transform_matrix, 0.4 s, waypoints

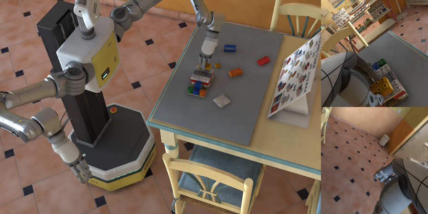R 371 -621 284, 0 0 -100, 90 -43 0, 104, tips 9 -10 133, 25 112 135, 7 113 135, -11 113 131. L 562 227 103, -2 -2 -100, -4 100 -2, 26, tips 15 -31 134, 25 -72 135, 7 -73 135, -11 -46 61. Base. Camera 1070 -1174 1608, -31 55 -78, 91 41 -7
right matrix: 0.429 0.903 -0.001 0.371 0.903 -0.429 0.000 -0.621 0.000 -0.002 -1.000 0.284; gripper: 0.104; thumb: 0.009 -0.010 0.133; index: 0.025 0.112 0.135; middle: 0.007 0.113 0.135; ring: -0.011 0.113 0.131
left matrix: -0.999 -0.042 -0.016 0.562 -0.041 0.999 -0.024 0.227 0.017 -0.024 -1.000 0.103; gripper: 0.026; thumb: 0.015 -0.031 0.134; index: 0.025 -0.072 0.135; middle: 0.007 -0.073 0.135; ring: -0.011 -0.046 0.061
base: 0.000 0.000 0.000

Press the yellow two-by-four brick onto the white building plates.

right matrix: 0.429 0.903 -0.001 0.371 0.903 -0.429 0.000 -0.621 -0.001 -0.001 -1.000 0.284
left matrix: -0.999 -0.043 -0.018 0.562 -0.042 0.999 -0.023 0.226 0.019 -0.022 -1.000 0.092; gripper: 0.011; thumb: 0.017 -0.060 0.123; index: 0.024 -0.057 0.131; middle: 0.006 -0.057 0.130; ring: -0.011 -0.046 0.060
